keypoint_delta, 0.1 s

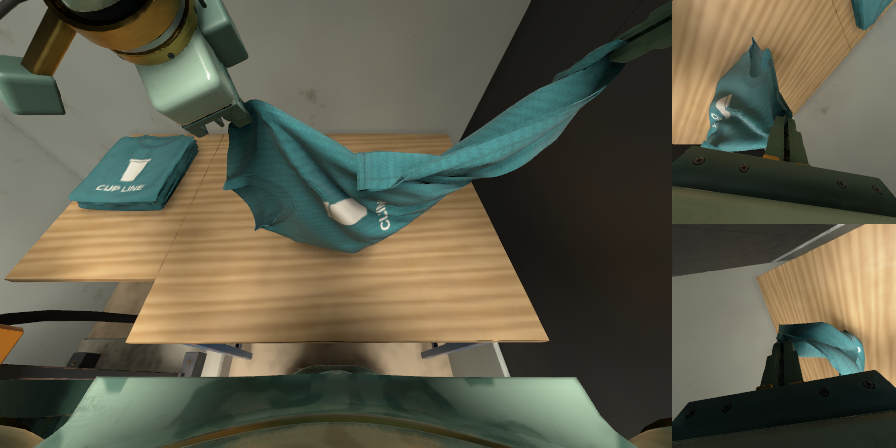R 324 88 302, -5 77 63, -7 63 -77, 3. L -116 140 261, 3 82 58, -41 -52 75, 4. Base. Head 0 55. Camera 566, 0 82 57, 100 0 0

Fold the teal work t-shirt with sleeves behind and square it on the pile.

R503484483494498501495493508 L465475495509493507502490513
